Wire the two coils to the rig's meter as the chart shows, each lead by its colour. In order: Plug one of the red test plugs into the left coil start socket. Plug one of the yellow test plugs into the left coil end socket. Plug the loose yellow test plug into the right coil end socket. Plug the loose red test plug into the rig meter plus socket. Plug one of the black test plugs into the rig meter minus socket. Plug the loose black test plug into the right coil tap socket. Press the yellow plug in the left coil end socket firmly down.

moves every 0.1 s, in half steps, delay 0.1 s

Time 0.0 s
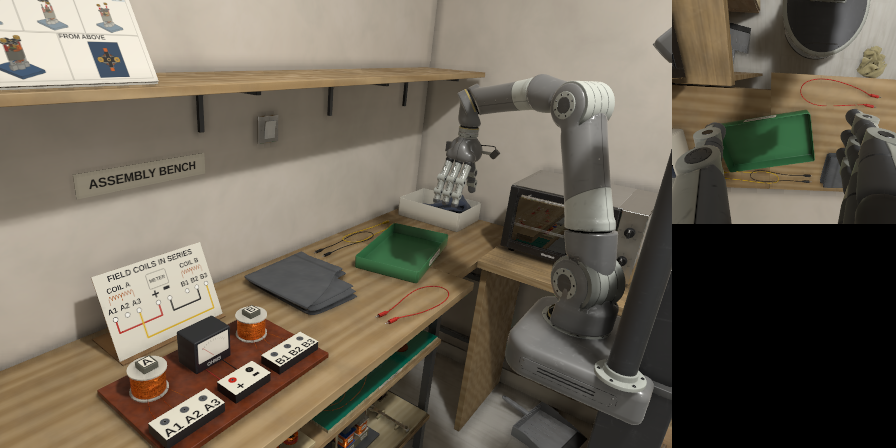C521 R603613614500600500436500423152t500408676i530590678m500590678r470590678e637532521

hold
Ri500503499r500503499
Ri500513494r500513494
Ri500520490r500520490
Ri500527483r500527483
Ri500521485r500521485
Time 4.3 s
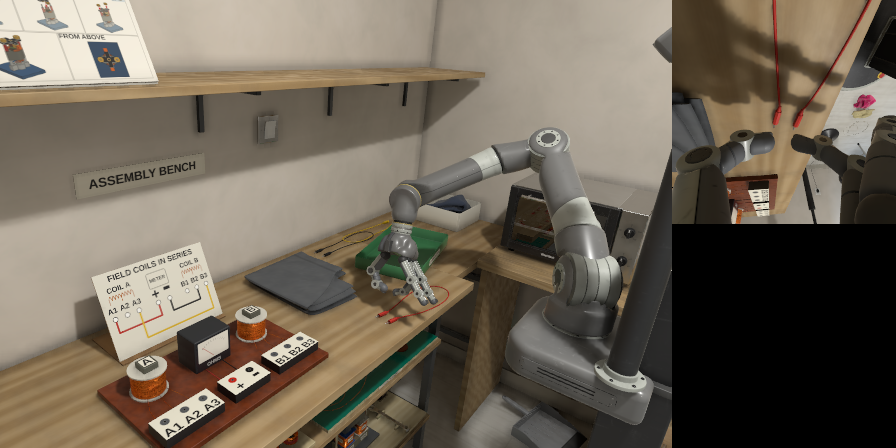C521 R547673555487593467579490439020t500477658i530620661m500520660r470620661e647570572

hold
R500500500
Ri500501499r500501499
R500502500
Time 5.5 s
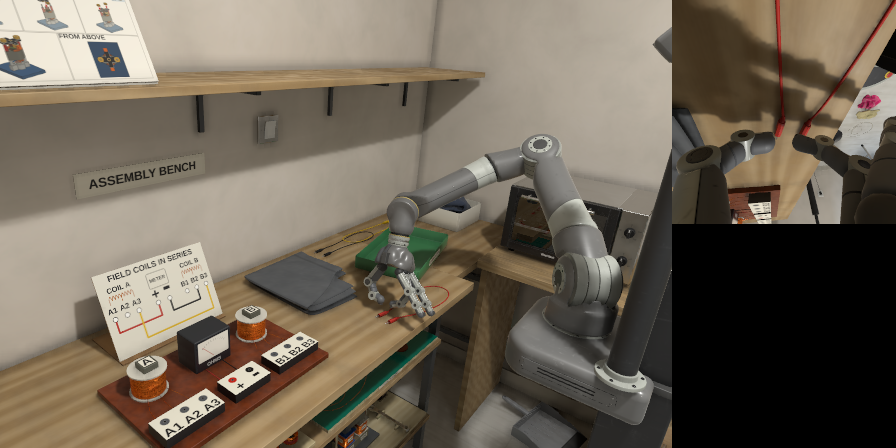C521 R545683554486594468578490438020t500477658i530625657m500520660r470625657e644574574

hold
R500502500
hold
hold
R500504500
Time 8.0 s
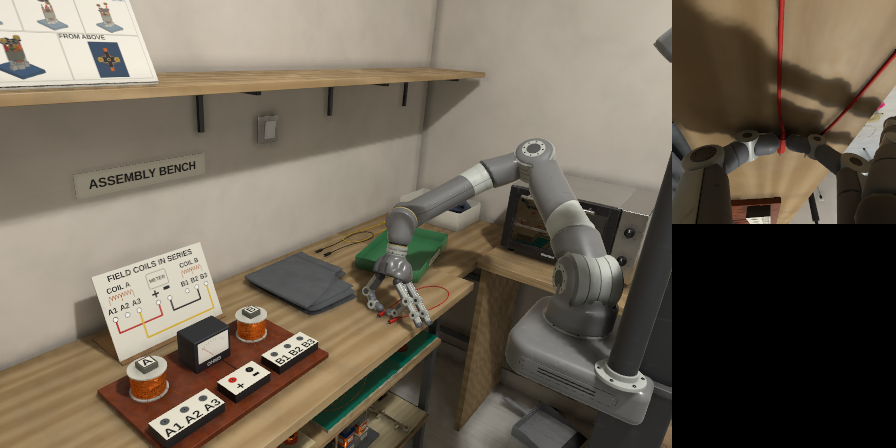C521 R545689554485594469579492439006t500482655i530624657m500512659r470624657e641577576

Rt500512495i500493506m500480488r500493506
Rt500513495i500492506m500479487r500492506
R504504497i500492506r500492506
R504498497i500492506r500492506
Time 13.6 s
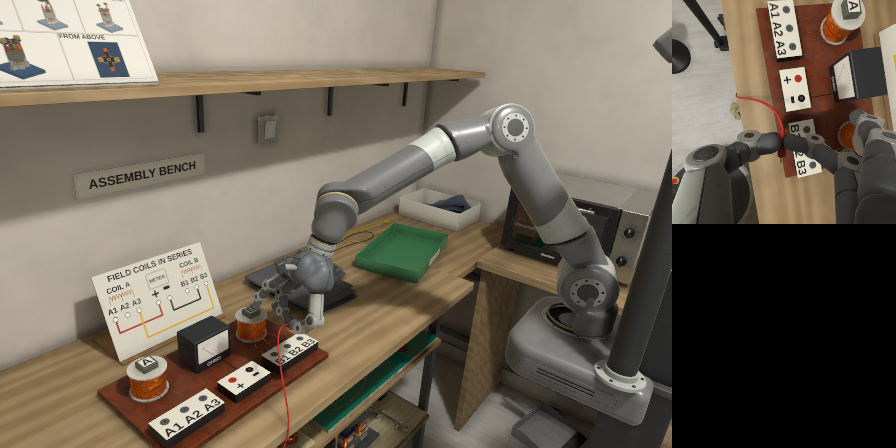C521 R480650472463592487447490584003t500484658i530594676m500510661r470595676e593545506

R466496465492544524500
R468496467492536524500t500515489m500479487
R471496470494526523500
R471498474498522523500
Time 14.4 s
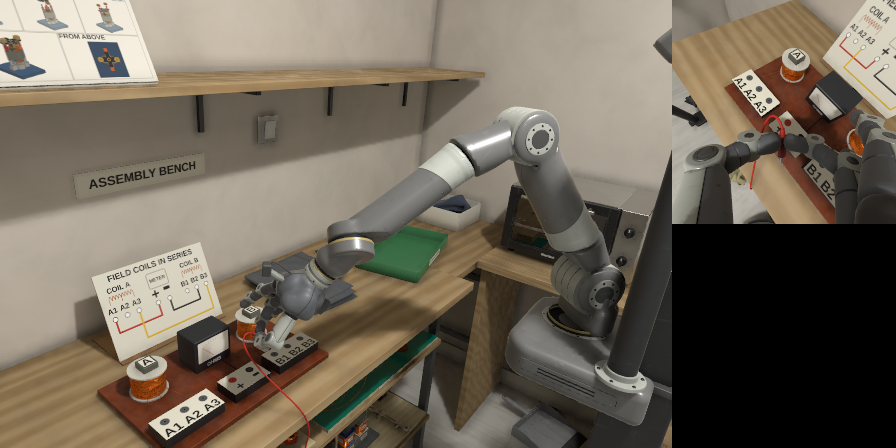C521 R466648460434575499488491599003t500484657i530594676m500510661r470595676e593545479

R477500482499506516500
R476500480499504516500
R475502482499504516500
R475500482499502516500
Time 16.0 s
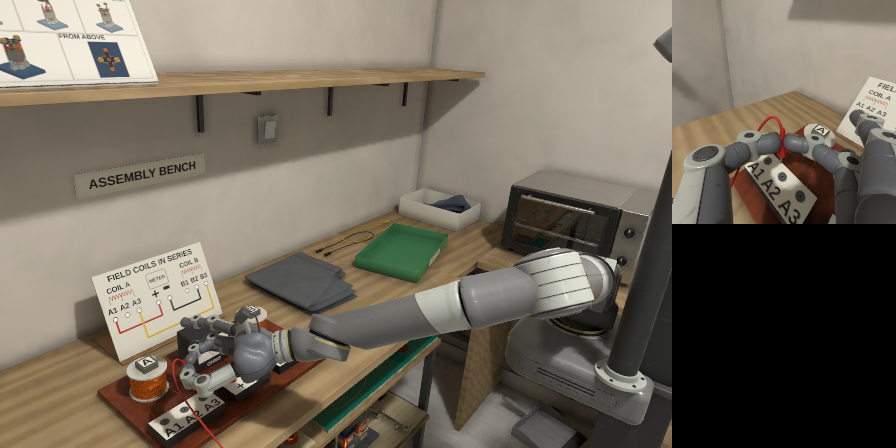C521 R433653436402518495494491599003t500484657i530594676m500510661r470595676e587600419

R471542484497500521500e486602488
R484536488498500512500e491576493
R493526495t500516491m500475483
R498518498
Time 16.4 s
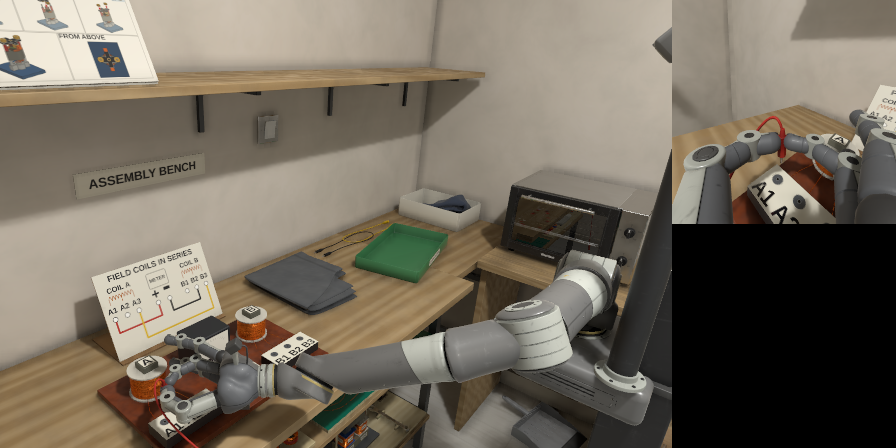C521 R428660432400505494494491599003t500484657i530594676m500510661r470595676e585617417

hold
R500502502
hold
hold
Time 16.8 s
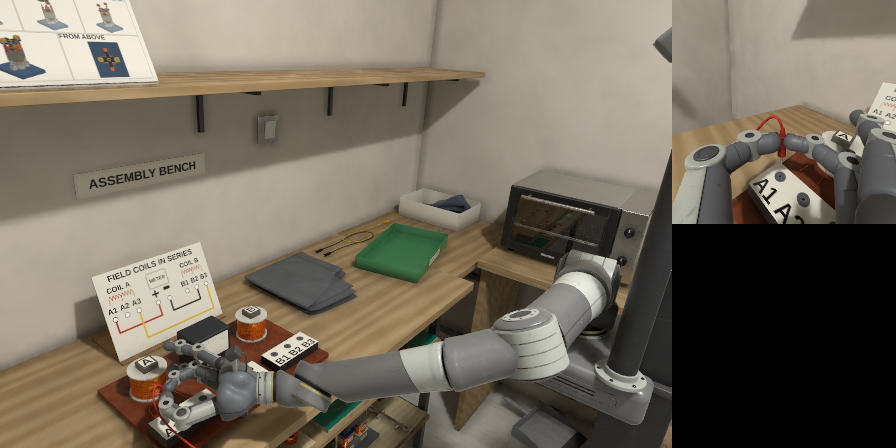C521 R428662432400505494494491599002t500484658i530594676m500510661r470595676e585617417

hold
hold
hold
hold
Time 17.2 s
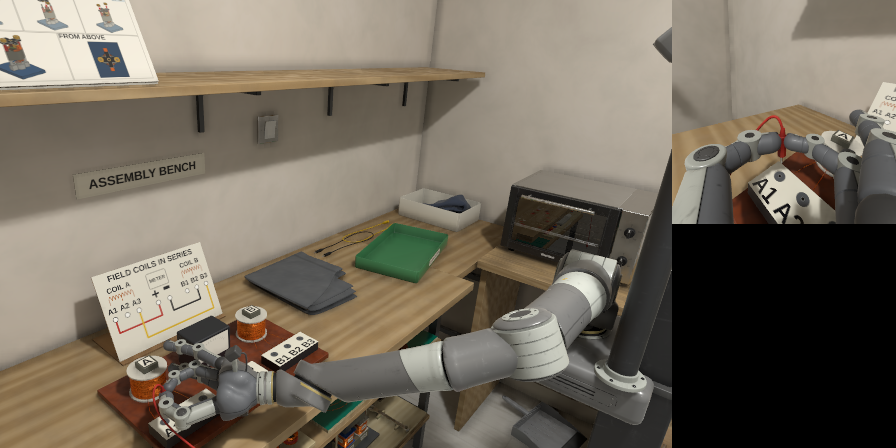C521 R428662432400505494494491599002t500484658i530594676m500510661r470595676e585617417

hold
hold
hold
hold
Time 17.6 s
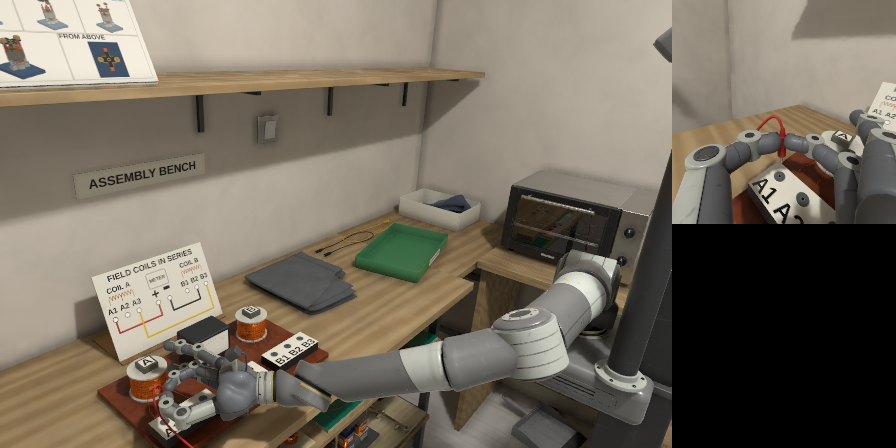C521 R428662432400505494494491599002t500484658i530594676m500510661r470595676e585617417

hold
hold
hold
hold
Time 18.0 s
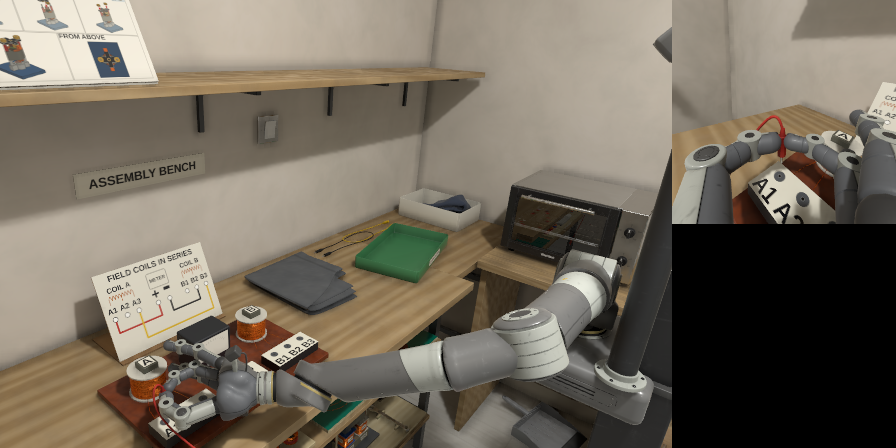C521 R428662432400505494494491599002t500484658i530594676m500510661r470595676e585617417

hold
hold
hold
hold
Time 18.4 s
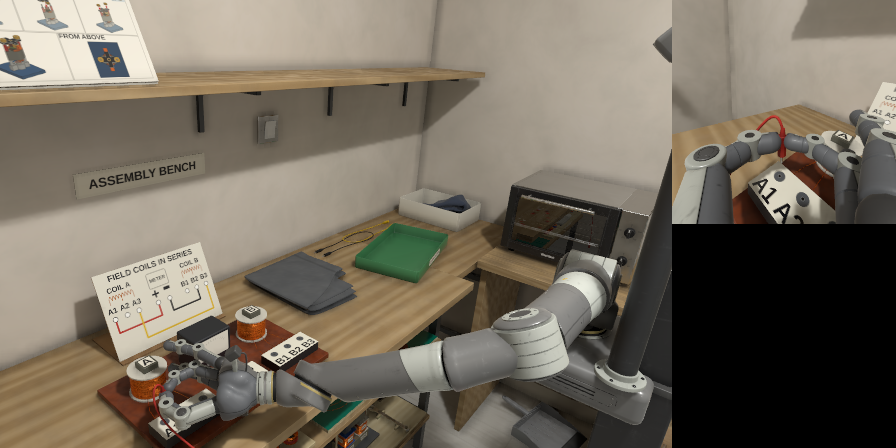C521 R428662432400505494494491599002t500484658i530594676m500510661r470595676e585617417

hold
hold
hold
hold
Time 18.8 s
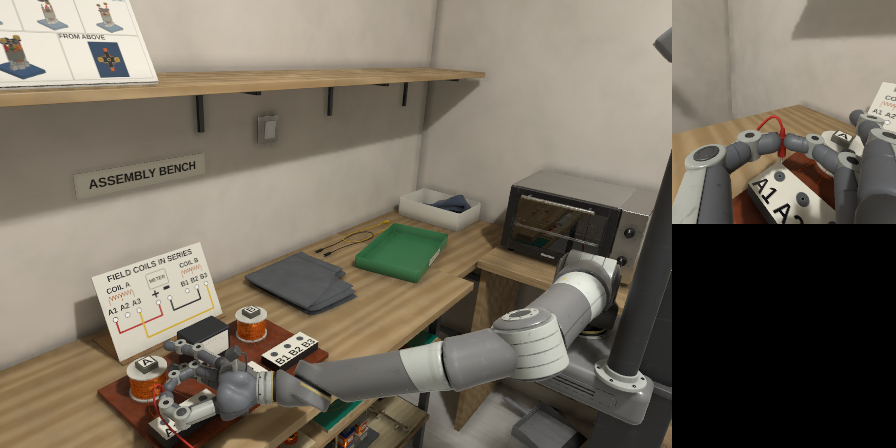C521 R428662432400505494494491599002t500484658i530594676m500510661r470595676e585617417

hold
hold
hold
hold
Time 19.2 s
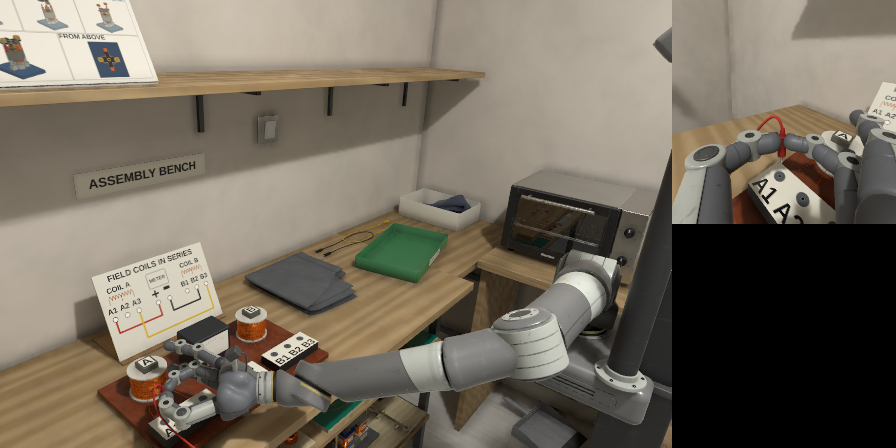C521 R428662432400505494494491599002t500484658i530594676m500510661r470595676e585617417

hold
hold
hold
hold
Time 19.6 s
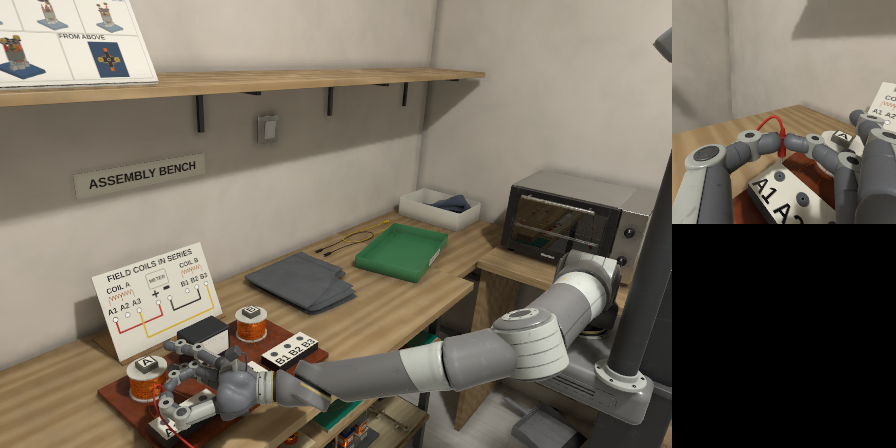C521 R428662432400505494494491599002t500484658i530594676m500510661r470595676e585617417

hold
hold
hold
hold
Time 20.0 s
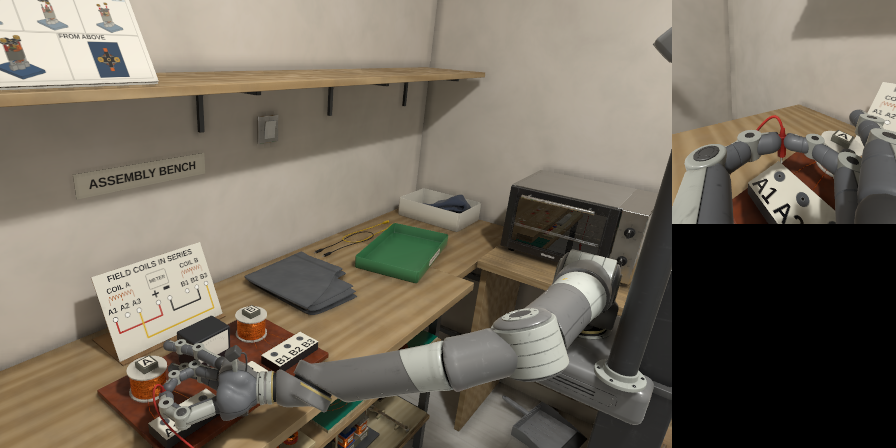C521 R428662432400505494494491599002t500484658i530594676m500510661r470595676e585617417

hold
hold
hold
hold
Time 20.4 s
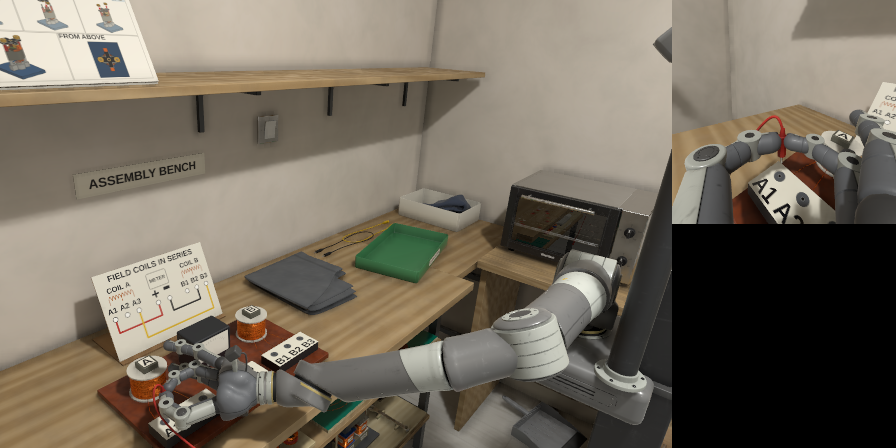C521 R428662432400505494494491599002t500484658i530594676m500510661r470595676e585617417

hold
hold
hold
hold
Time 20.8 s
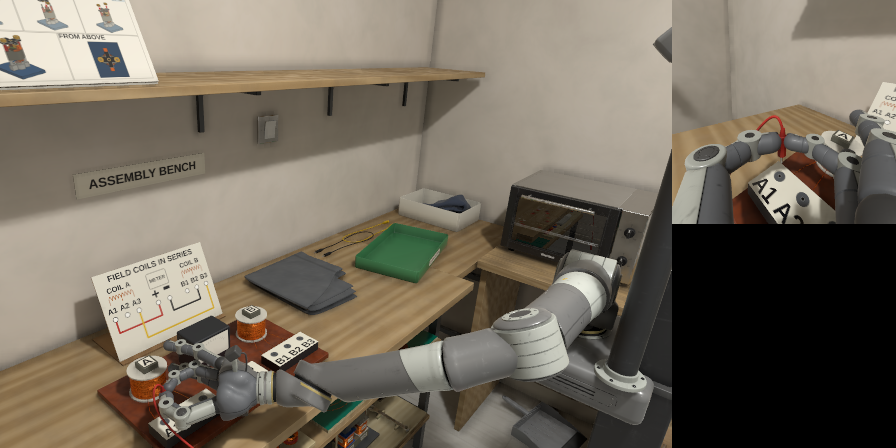C521 R428662432400505494494491599002t500484658i530594676m500510661r470595676e585617417

hold
hold
hold
hold
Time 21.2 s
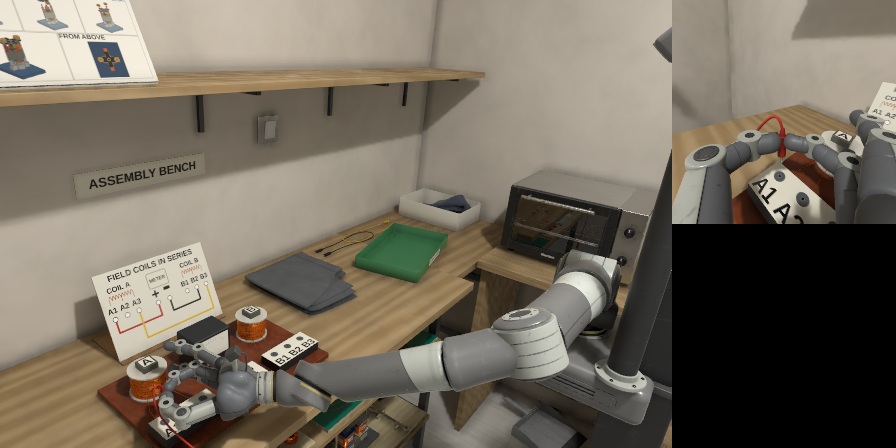C521 R428662432400505494494491599002t500484658i530594676m500510661r470595676e585617417

hold
hold
hold
hold
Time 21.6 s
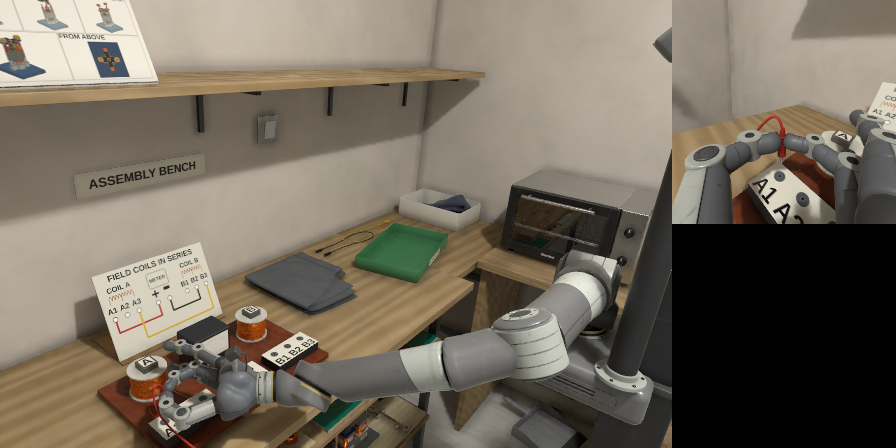C521 R428662432400505494494491599002t500484658i530594676m500510661r470595676e585617417

hold
hold
hold
hold
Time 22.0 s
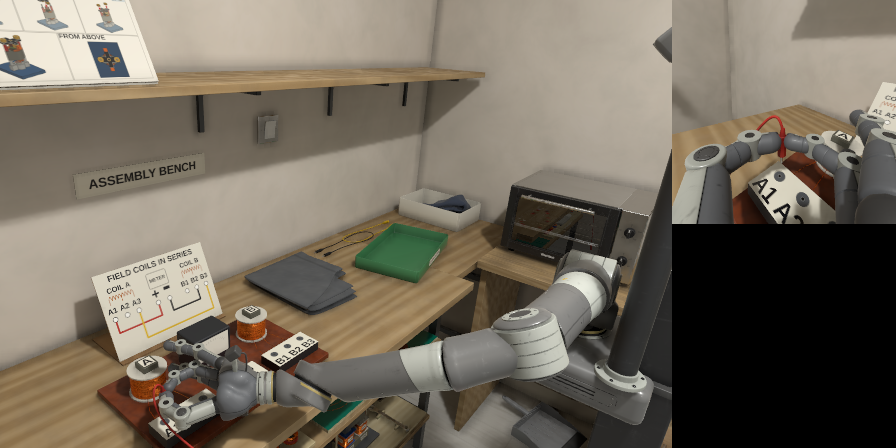C521 R428662432400505494494491599002t500484658i530594676m500510661r470595676e585617417

hold
hold
hold
hold
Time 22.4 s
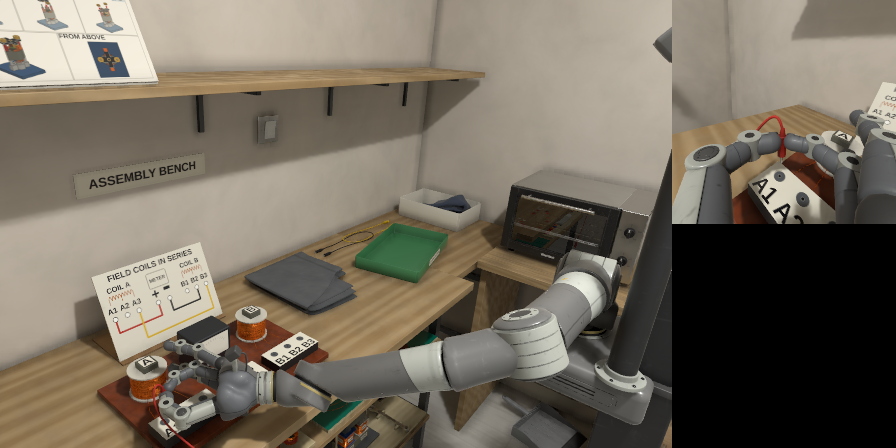C521 R428662432400505494494491599002t500484658i530594676m500510661r470595676e585617417

hold
hold
hold
hold
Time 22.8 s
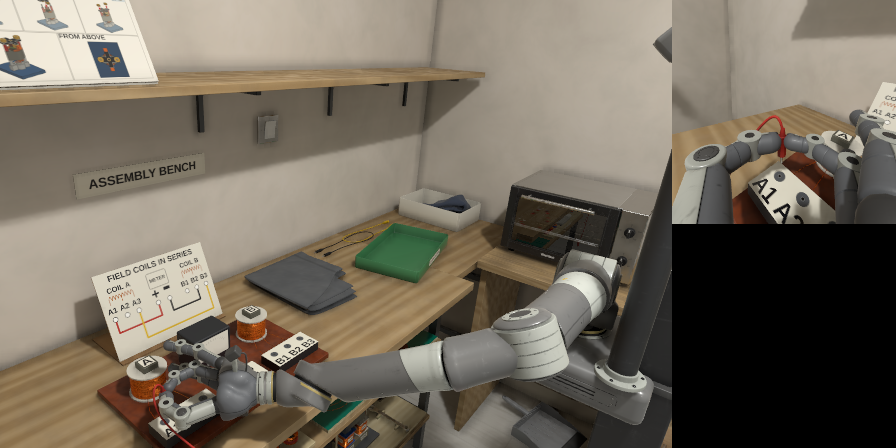C521 R428662432400505494494491599002t500484658i530594676m500510661r470595676e585617417

hold
hold
hold
hold
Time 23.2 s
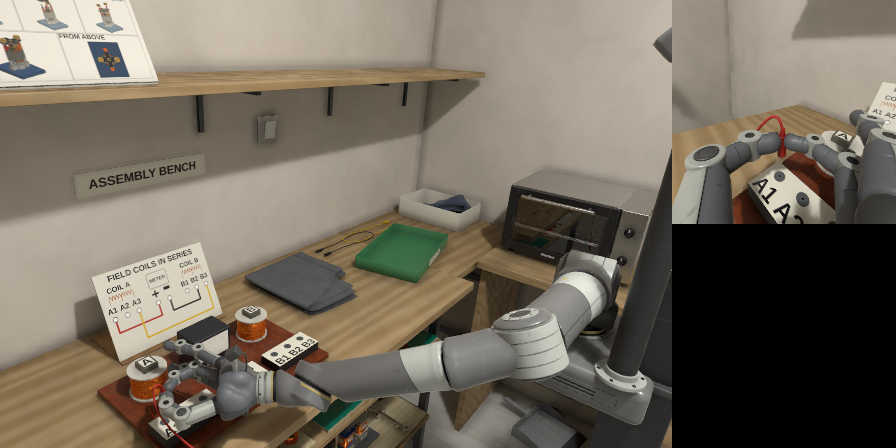C521 R428662432400505494494491599002t500484658i530594676m500510661r470595676e585617417

hold
hold
hold
hold
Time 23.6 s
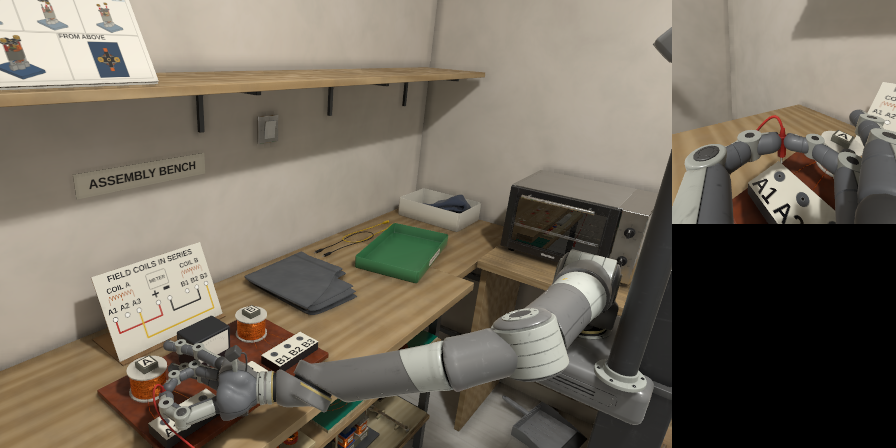C521 R428662432400505494494491599002t500484658i530594676m500510661r470595676e585617417

hold
hold
hold
hold
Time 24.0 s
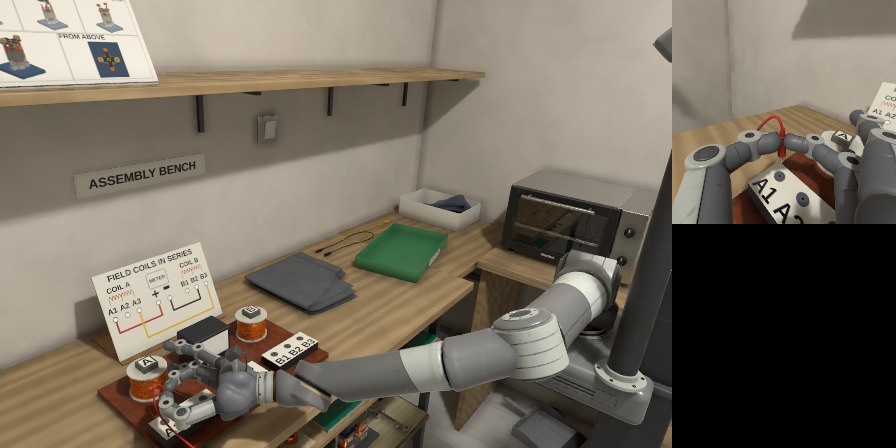C521 R428662432400505494494491599002t500484658i530594676m500510661r470595676e585617417

hold
hold
hold
hold
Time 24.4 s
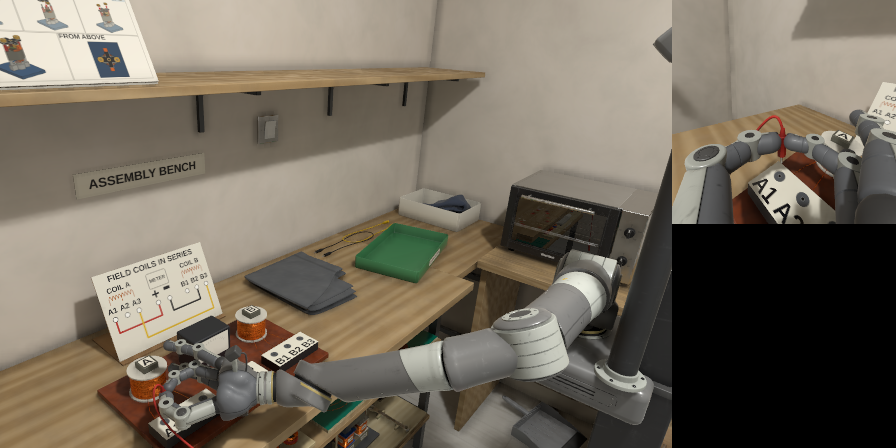C521 R428662432400505494494491599002t500484658i530594676m500510661r470595676e585617417

hold
hold
hold
hold
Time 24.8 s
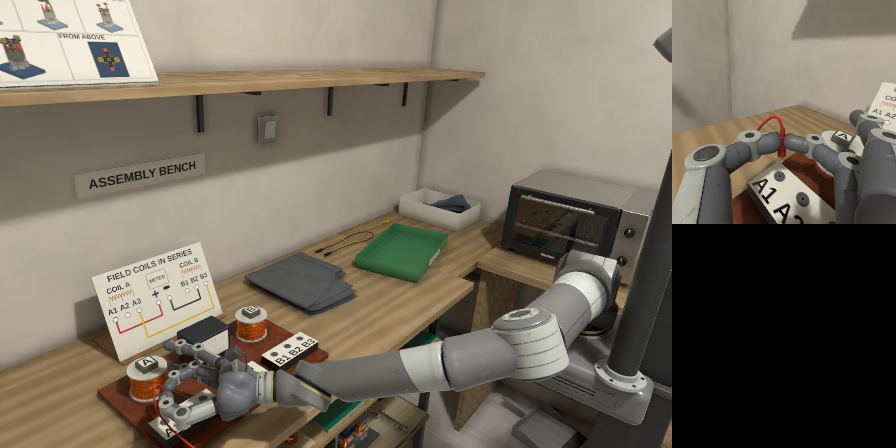C521 R428662432400505494494491599002t500484658i530594676m500510661r470595676e585617417

hold
hold
hold
hold
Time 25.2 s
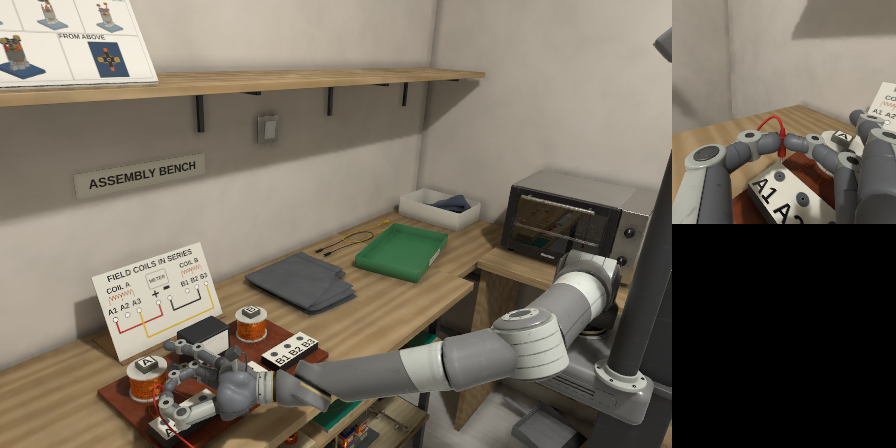C521 R428662432400505494494491599002t500484658i530594676m500510661r470595676e585617417

hold
hold
hold
hold
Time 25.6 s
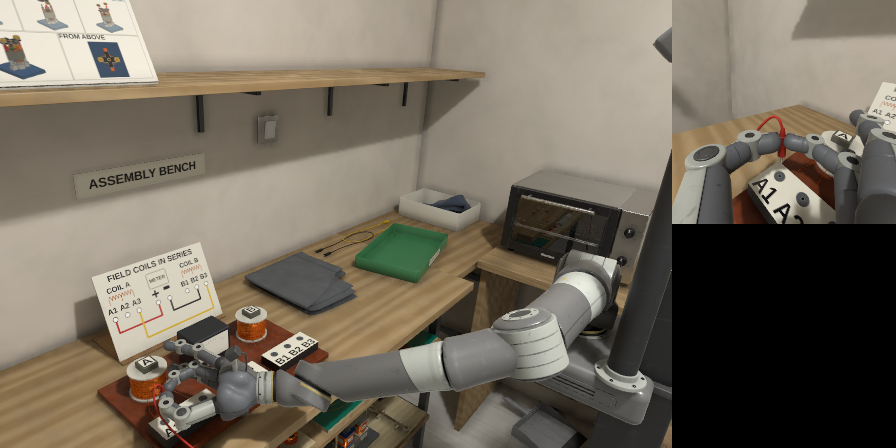C521 R428662432400505494494491599002t500484658i530594676m500510661r470595676e585617417

hold
hold
hold
hold
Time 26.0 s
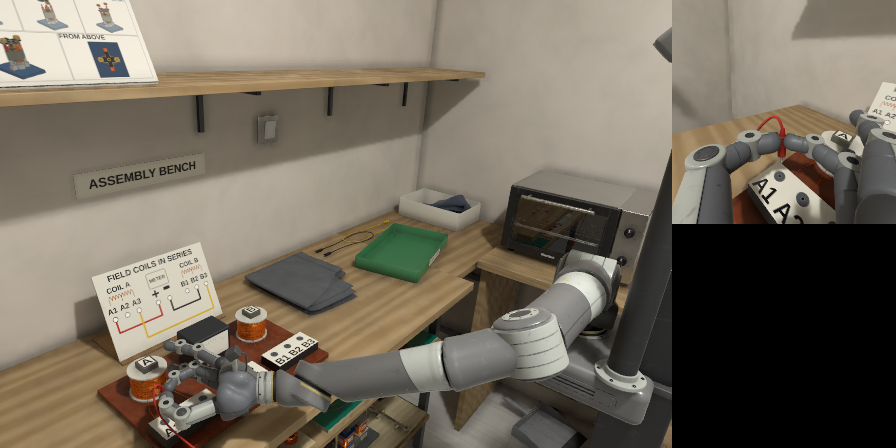C521 R428662432400505494494491599002t500484658i530594676m500510661r470595676e585617417

hold
hold
hold
hold
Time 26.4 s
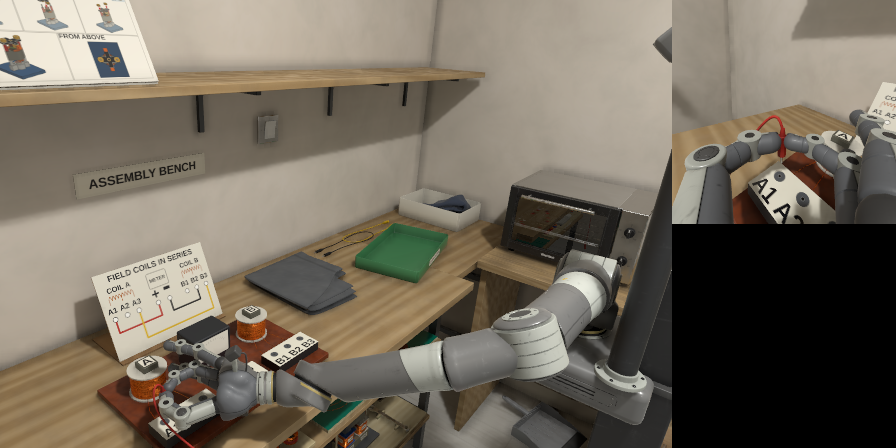C521 R428662432400505494494491599002t500484658i530594676m500510661r470595676e585617417

hold
hold
hold
hold
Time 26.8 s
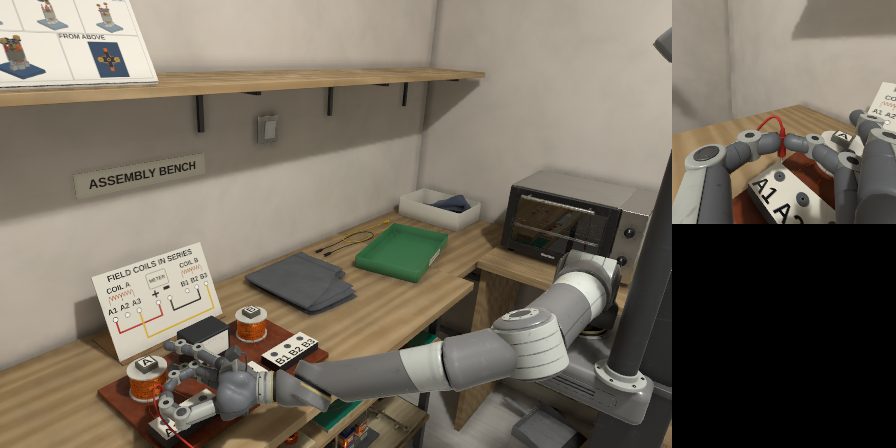C521 R428662432400505494494491599002t500484658i530594676m500510661r470595676e585617417

hold
hold
hold
hold
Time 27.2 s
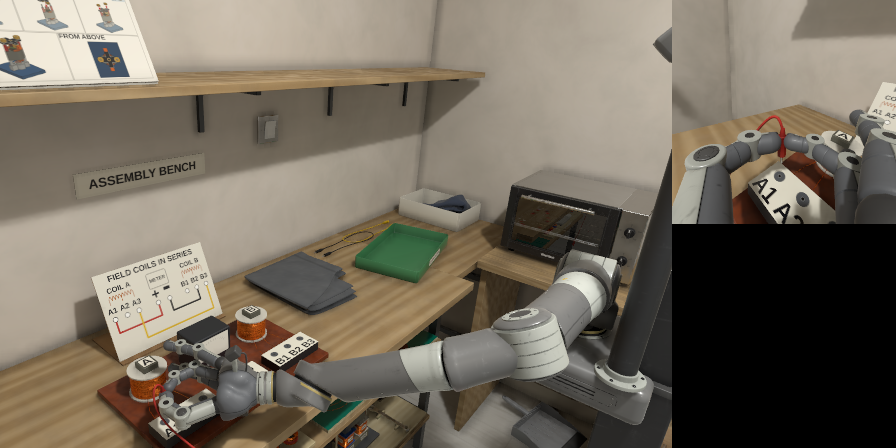C521 R428662432400505494494491599002t500484658i530594676m500510661r470595676e585617417

hold
hold
hold
hold
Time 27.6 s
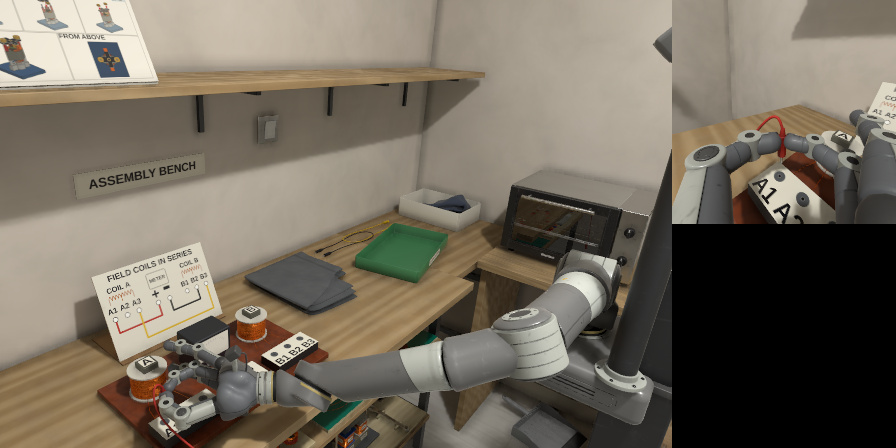C521 R428662432400505494494491599002t500484658i530594676m500510661r470595676e585617417

hold
hold
hold
hold
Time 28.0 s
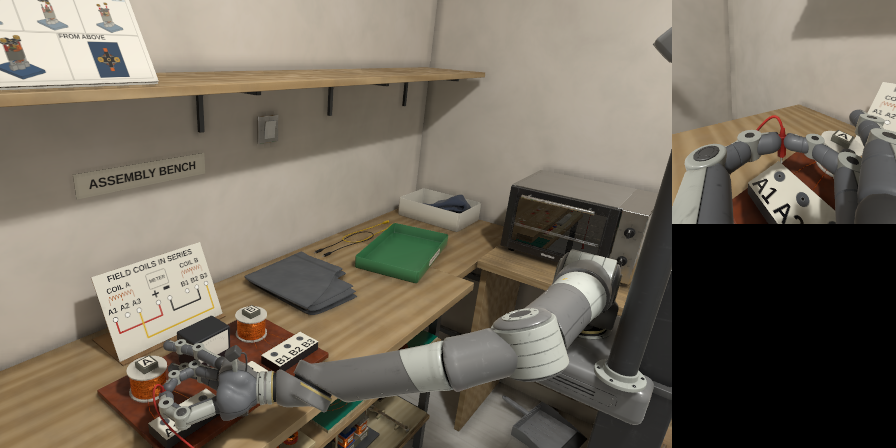C521 R428662432400505494494491599002t500484658i530594676m500510661r470595676e585617417

hold
hold
hold
hold
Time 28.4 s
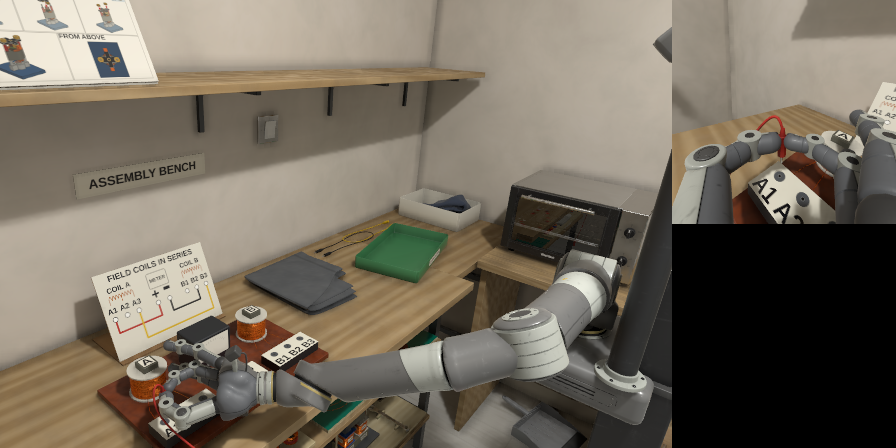C521 R428662432400505494494491599002t500484658i530594676m500510661r470595676e585617417

hold
hold
hold
hold
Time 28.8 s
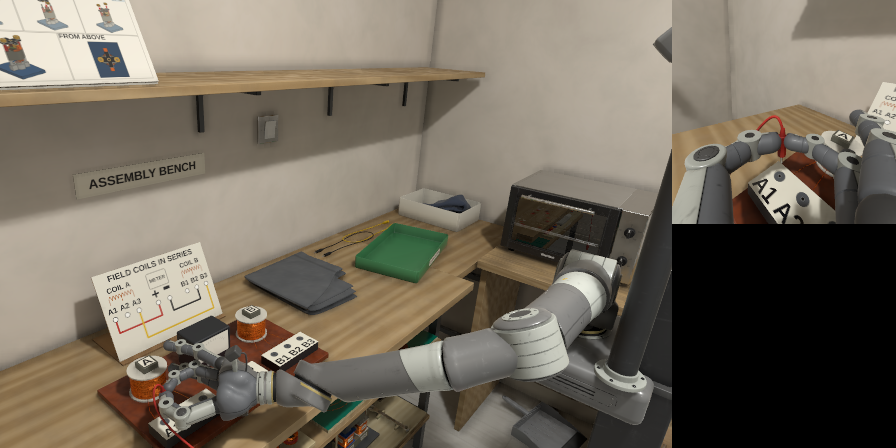C521 R428662432400505494494491599002t500484658i530594676m500510661r470595676e585617417

hold
hold
hold
hold
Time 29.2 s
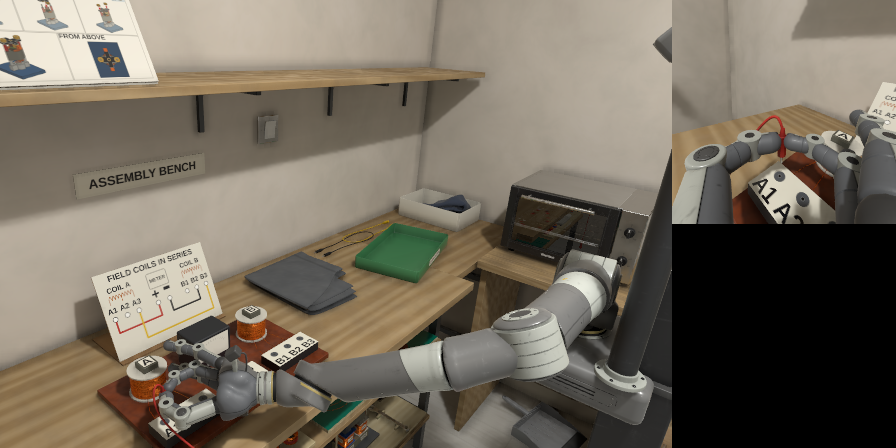C521 R428662432400505494494491599002t500484658i530594676m500510661r470595676e585617417

hold
hold
hold
hold
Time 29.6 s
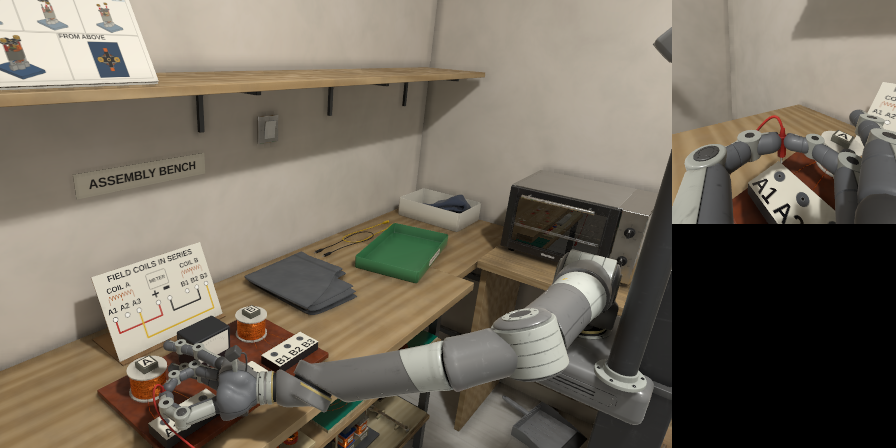C521 R428662432400505494494491599002t500484658i530594676m500510661r470595676e585617417

hold
hold
hold
hold
